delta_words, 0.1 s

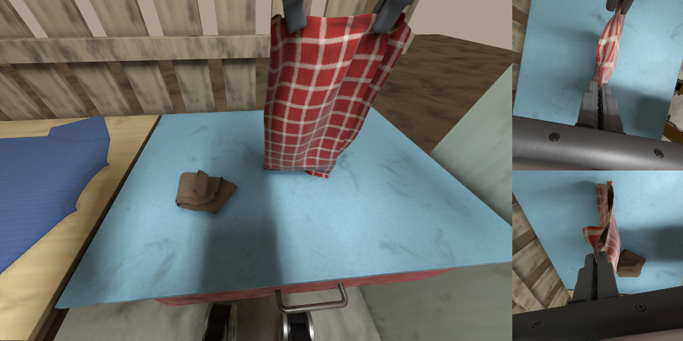R 152 23 278, -14 95 29, 8 31 -95, 3. L 44 20 269, 35 88 32, 8 31 -95, 3. Base. Head 3 46. Camera 505, 0 72 70, 100 0 0

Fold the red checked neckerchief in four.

R right 4 down 22 near 38 tipnear 6 ccw 1 open 2 L right 4 down 22 near 39 tipnear 6 close 3 B500500500
